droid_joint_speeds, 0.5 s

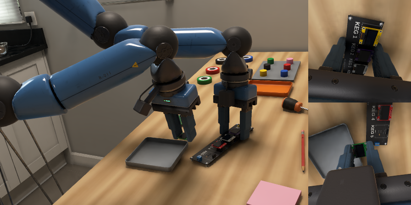R joints -29 27 78 8 -96 -42, 545 77 68, 7 20 -98, 96 -29 1, 26. L joints 0 40 47 7 -90 -117, 644 187 15, -5 -13 -99, 89 -46 2, 49. Torso joints 728. Camera 734 -580 433, -33 86 -38, 94 30 -14

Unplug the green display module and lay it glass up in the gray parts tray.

[-0.06, -0.22, 0.09, 0.04, 0.09, -0.24, 0.80, 0.00, 0.00, 0.00, 0.00, 0.00, 0.00, 0.58, 0.000]
